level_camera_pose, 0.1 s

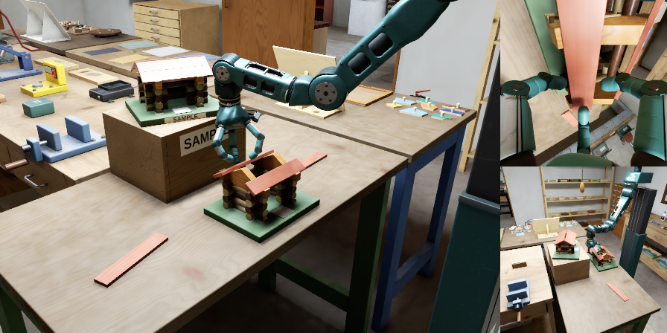R -24 520 1101, 19 84 -51, 18 -54 -82, 52, tips 0 -36 143, 31 18 141, -27 16 138. Base. Camera 648, 0 44 90, 100 -1 0
R494630525519584449518446418052t500500500i500500500m500500500 B500500500

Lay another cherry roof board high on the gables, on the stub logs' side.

R494627526519584449518446418053t500501497i501500500m496502502
